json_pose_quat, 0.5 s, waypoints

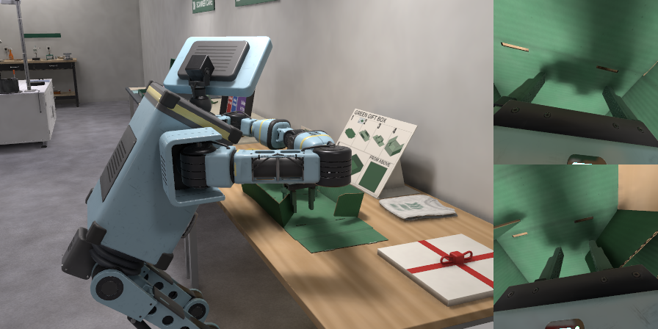R 444 -87 846, 5 0 -100, -100 1 -5, 50. L 519 96 817, 0 -21 -98, 100 1 0, 110. Base. Camera -182 -1409 1404, 30 91 -27, 95 -32 -1
{"right": {"position": [0.444, -0.087, 0.846], "rotation": [0.019, -0.705, 0.709, -0.016], "gripper": 0.050}, "left": {"position": [0.519, 0.096, 0.817], "rotation": [0.076, 0.700, 0.706, -0.076], "gripper": 0.110}, "base": [0.000, 0.000, 0.000]}

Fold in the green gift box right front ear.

{"right": {"position": [0.458, -0.119, 0.846], "rotation": [0.018, -0.705, 0.709, -0.015]}, "left": {"position": [0.520, 0.097, 0.804], "rotation": [0.074, 0.699, 0.707, -0.075]}}
